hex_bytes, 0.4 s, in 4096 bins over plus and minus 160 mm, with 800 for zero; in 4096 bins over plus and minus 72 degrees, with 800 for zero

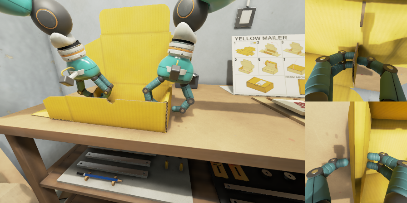R 36 139 311, -19 98 4, -97 -19 15, 38, tips 0 -25 129, 12 30 130, -12 30 130. L -179 133 386, 18 93 33, -97 12 18, 0, tips 0 9 128, 12 -6 130, -12 -6 130. Base. Head 10 20. Camera 157, 0 34 94, 100 0 0

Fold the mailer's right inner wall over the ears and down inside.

8017A48368B78087FEBDE8008167F38007E18018007E07F4800800800800800800FFF800800800800800800800800800800800800800800
